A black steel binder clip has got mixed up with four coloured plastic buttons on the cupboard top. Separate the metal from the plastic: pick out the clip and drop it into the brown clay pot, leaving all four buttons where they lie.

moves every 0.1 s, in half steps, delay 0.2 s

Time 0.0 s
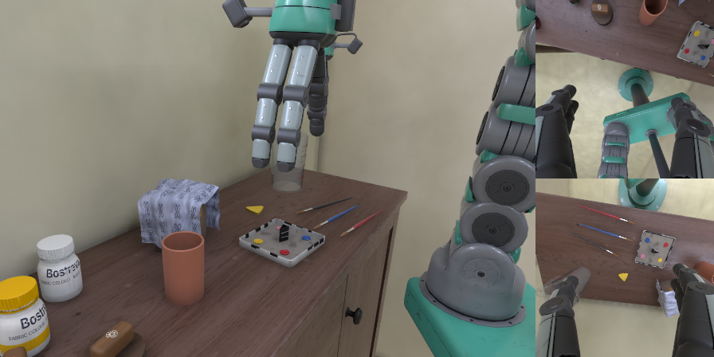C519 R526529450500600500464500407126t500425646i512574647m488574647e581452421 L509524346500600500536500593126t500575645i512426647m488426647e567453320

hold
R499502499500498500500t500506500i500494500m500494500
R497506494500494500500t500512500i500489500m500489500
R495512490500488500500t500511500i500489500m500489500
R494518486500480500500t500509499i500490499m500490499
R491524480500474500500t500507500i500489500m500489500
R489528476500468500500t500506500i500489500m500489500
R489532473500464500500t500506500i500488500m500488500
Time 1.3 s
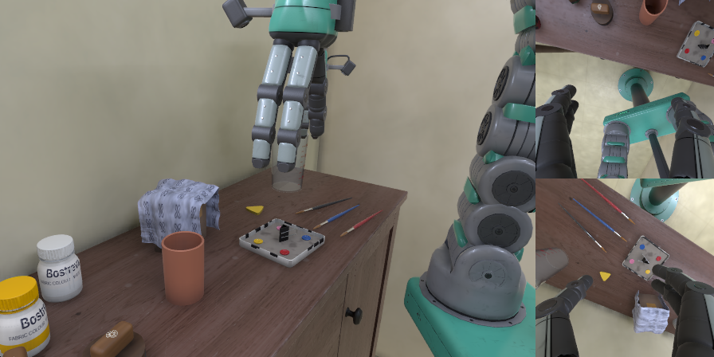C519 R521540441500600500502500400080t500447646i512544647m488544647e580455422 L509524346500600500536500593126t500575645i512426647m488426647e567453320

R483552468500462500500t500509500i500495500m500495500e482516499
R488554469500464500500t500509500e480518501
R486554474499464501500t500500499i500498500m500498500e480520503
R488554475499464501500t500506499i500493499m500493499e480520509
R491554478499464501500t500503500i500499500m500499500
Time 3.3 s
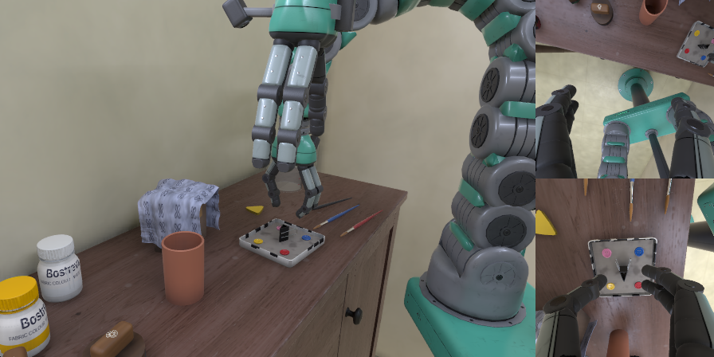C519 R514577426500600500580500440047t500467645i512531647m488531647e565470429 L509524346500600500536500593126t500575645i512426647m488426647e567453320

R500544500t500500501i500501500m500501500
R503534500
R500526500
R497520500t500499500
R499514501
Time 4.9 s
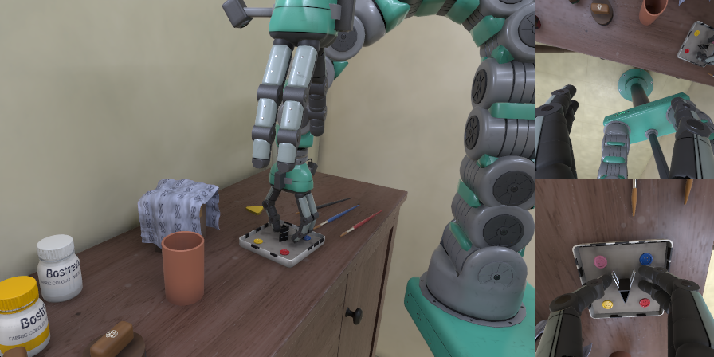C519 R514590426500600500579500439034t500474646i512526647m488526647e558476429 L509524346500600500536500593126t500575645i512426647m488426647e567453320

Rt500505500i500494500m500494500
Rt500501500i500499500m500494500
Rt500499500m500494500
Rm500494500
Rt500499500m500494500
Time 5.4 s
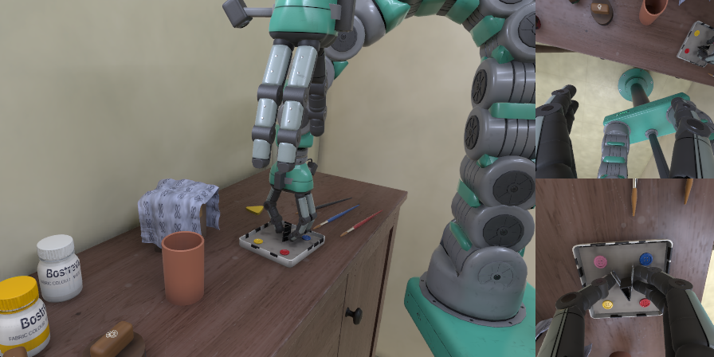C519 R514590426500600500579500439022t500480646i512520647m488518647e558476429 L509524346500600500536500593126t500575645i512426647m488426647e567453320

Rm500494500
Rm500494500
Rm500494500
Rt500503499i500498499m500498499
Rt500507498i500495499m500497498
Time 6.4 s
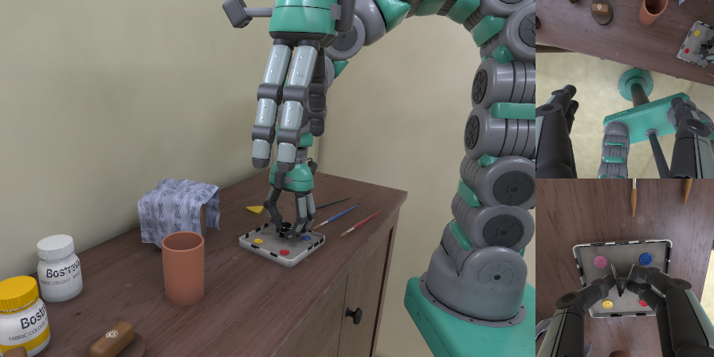C519 R514590426500600500579500439016t500480645i512518646m488509647e559475429 L509524346500600500536500593126t500575645i512426647m488426647e567453320

R491430492
R487418485t500507498i500496499
R474414473m500493498
R462420459t500508498i500495499m500492497e490470466
R452438443t500508497
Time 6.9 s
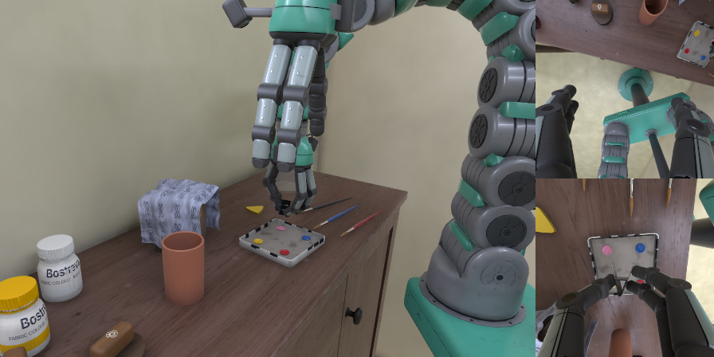C519 R512575425500600500579500439015t500481645i512517646m488509647e565469428 L509524346500600500536500593126t500575645i512426647m488426647e567453320

R439456434
R434476424
R430490423
R430500420
R431500421
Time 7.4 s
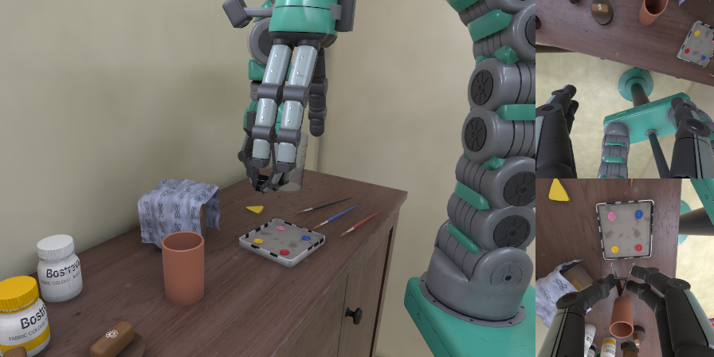C519 R499560411500600500579500439014t500481645i512516646m488508647e556464418 L509524346500600500536500593126t500575645i512426647m488426647e567453320

R433502423
R433502426
R438506431
R446510441
R460512457
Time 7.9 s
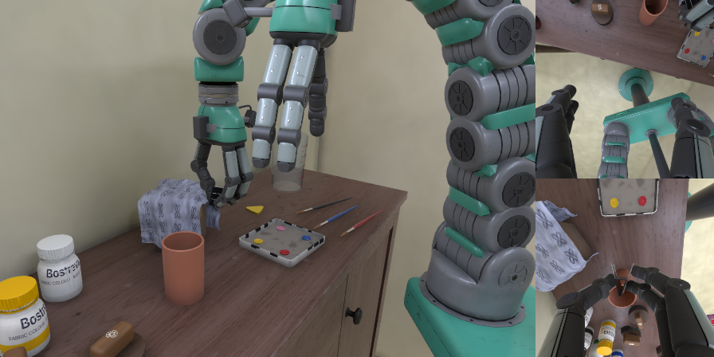C519 R482560391501600500579499439014t500481645i512516646m488508647e539467403 L509524346500600500536500593126t500575645i512426647m488426647e567453320

R474514473
R487508485
hold
hold
R501500501
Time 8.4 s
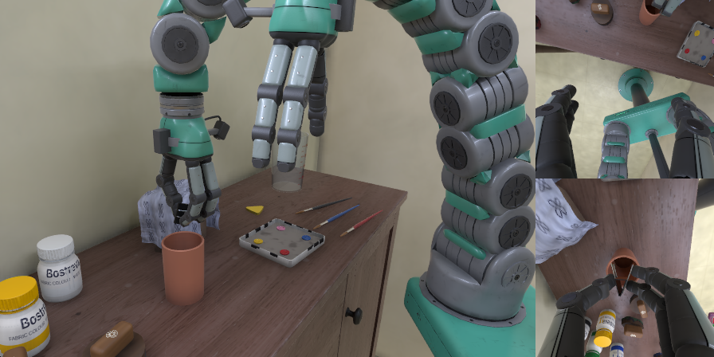C519 R472562381501600500579500439014t500481645i512516646m488508647e529472395 L509524346500600500536500593126t500575645i512426647m488426647e567453320

R500502500
R497508497
R494514495
R493520493
R491522492
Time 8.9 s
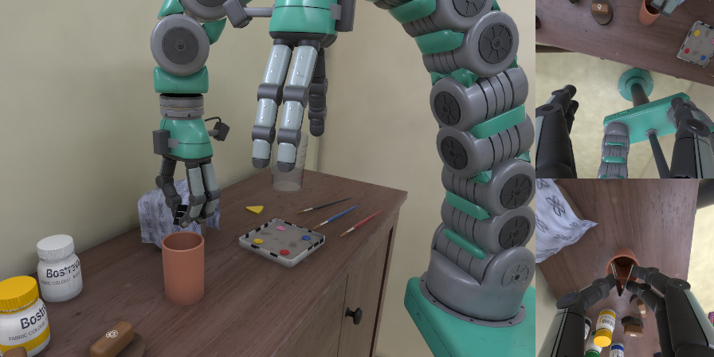C519 R472563381500600500579500439014t500481645i512516646m488508647e529472395 L509524346500600500536500593126t500575645i512426647m488426647e567453320

R494522495
R498520496
R500514497
hold
R500500500
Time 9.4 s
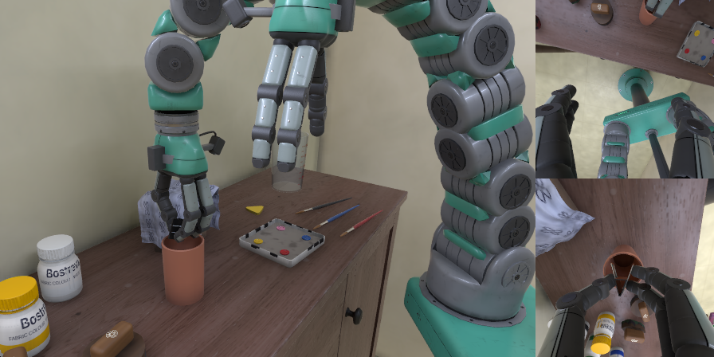C519 R470568379500600500579500439014t500481645i512516646m488508647e527474394 L509524346500600500536500593126t500575645i512426647m488426647e567453320

hold
Rt500506498m500494497
Rt500502499i500499499m500498499
Rt500499500i500501500m500501500
Rt500499500i500502500m500501500
Rt500498500i500502500m500502500
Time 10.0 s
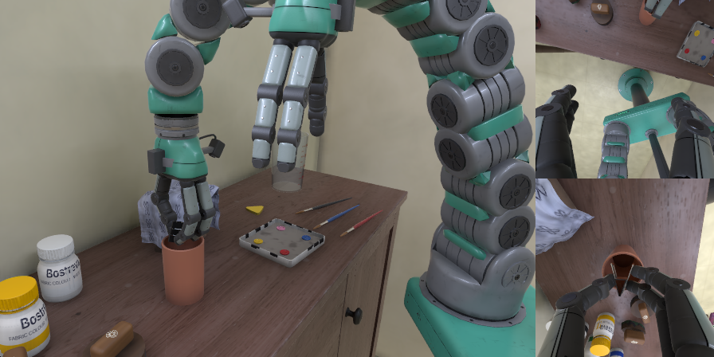C519 R470569379500600500579500439014t500481645i512516646m488509647e527475394 L509524346500600500536500593126t500575645i512426647m488426647e567453320

Rt500498500i500503500m500502500
Rt500495500i500506500m500507500
Rt500490500i500511500m500517500
Rt500492500i500508501m500516500
Rt500497500
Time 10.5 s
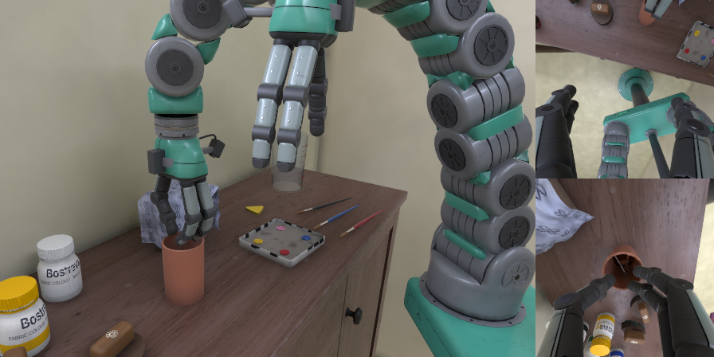C519 R470569379500600500579500439022t500477645i512520646m488512647e527475394 L509524346500600500536500593126t500575645i512426647m488426647e567453320

hold
Rt500501500
R500498500
R500486500
R500468500
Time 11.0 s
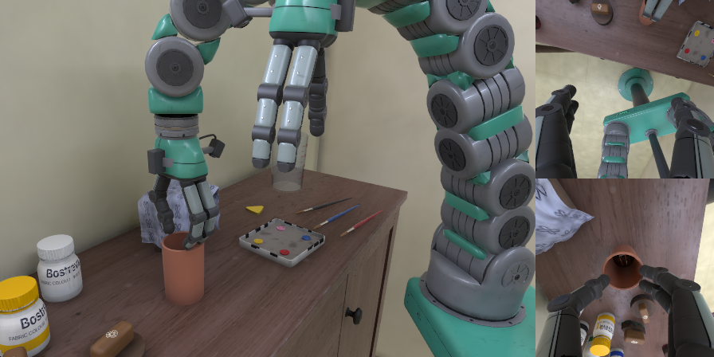C519 R470569379500600500579500439040t500471645i512528647m488528647e527475394 L509524346500600500536500593126t500575645i512426647m488426647e567453320

R500444500
R497426500
R500418500
R500420500
R500436500
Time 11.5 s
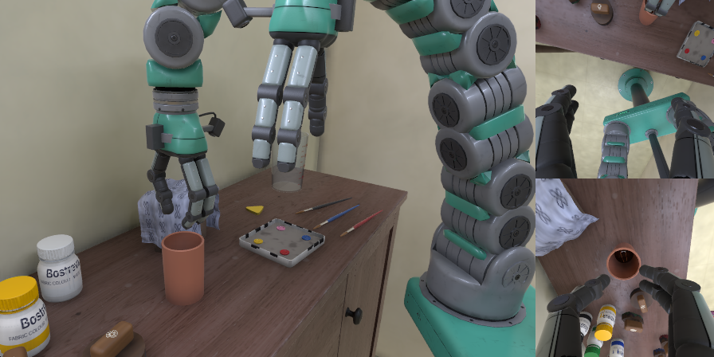C519 R470559379500600500579500439040t500471645i512528647m488528647e529471394 L509524346500600500536500593126t500575645i512426647m488426647e567453320

R500454500
R500476500
hold
hold
hold
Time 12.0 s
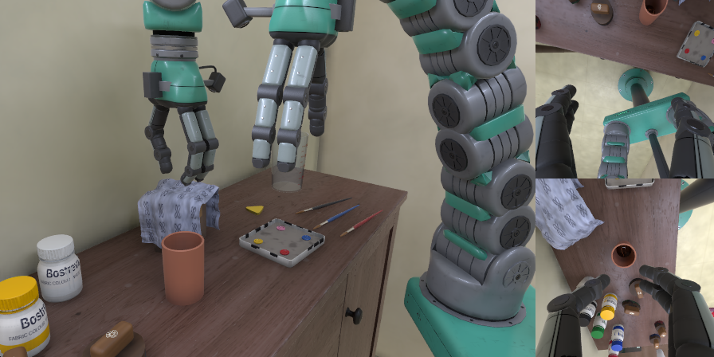C519 R470544379500600500579500439040t500471645i512528647m488528647e531466394 L509524346500600500536500593126t500575645i512426647m488426647e567453320

hold
hold
hold
hold
hold
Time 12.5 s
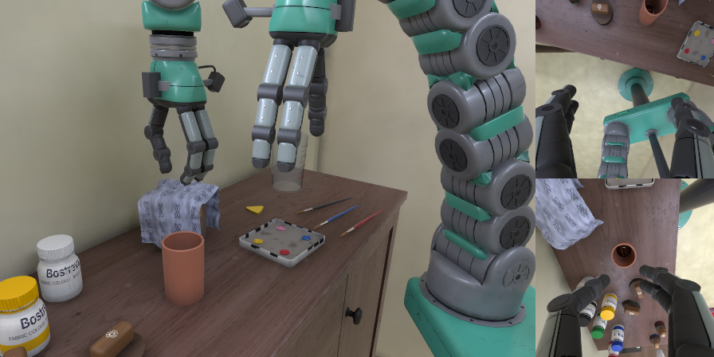C519 R470544379500600500579500439040t500471645i512528647m488528647e531466394 L509524346500600500536500593126t500575645i512426647m488426647e567453320

hold
hold
hold
hold
hold
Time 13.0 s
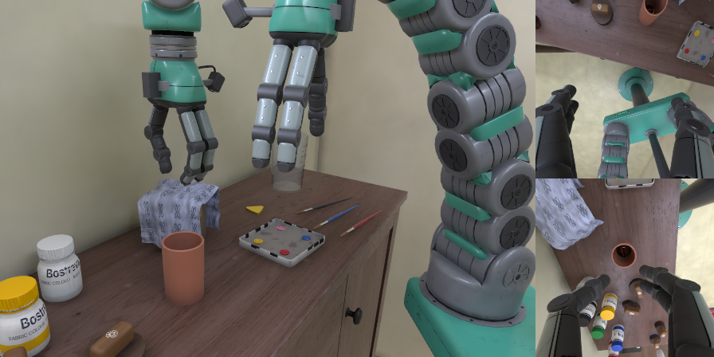C519 R470544379500600500579500439040t500471645i512528647m488528647e531466394 L509524346500600500536500593126t500575645i512426647m488426647e567453320

done
